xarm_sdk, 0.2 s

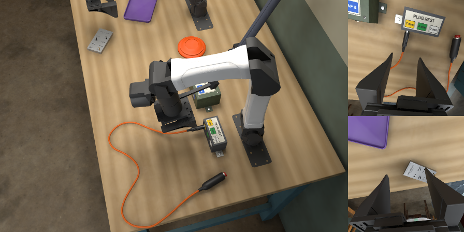R 400 -292 119, 3 4 -100, -1 100 4, 75. L 254 233 125, -18 2 -98, 0 100 3, 53. Camera 432 705 1051, -12 -46 -88, -97 26 -1
right.set_servo_cartesian([399.6, -291.9, 118.7, 177.9, 1.8, -179.5])
right.set_gripper_position(850)
left.set_servo_cartesian([253.6, 233.4, 125.1, 178.5, -10.4, -179.9])
left.set_gripper_position(598)

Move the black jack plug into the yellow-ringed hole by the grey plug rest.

left.set_servo_cartesian([252.0, 234.0, 125.7, 178.4, -10.7, -179.8])
